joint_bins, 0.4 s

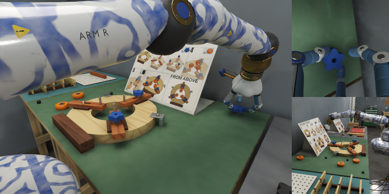R joints 5 73 -22 32 43 56 12, 812 -78 33, 44 18 -88, 73 -64 23, 40, tips 0 -29 146, 22 13 145, -25 16 146. Torso joints 535. Base. Camera 169 -225 279, 65 67 -35, 71 -70 -1

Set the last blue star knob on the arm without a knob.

127 82 133 186 127 125 101 46 128 128 128 128 128 128 128 128 128 128 128 128 128
